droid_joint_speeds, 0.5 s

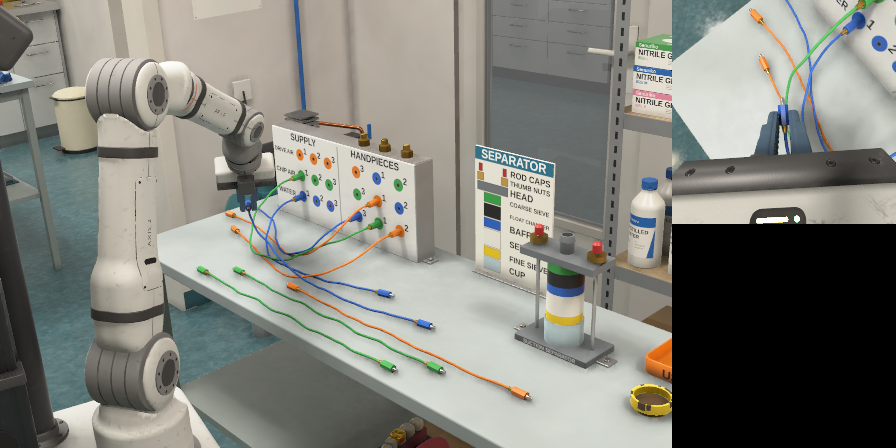R joints -44 8 110 22 37 -41, 411 409 103, 16 47 -87, 94 -34 -1, 11. Torso joints 337. Base. Camera -160 -1192 722, 40 84 -37, 89 -45 -6

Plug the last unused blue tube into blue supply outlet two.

[-0.12, 0.25, -0.32, -1.05, -0.02, 1.93, 1.00, 0.000, 0.000, 0.000, 0.000]
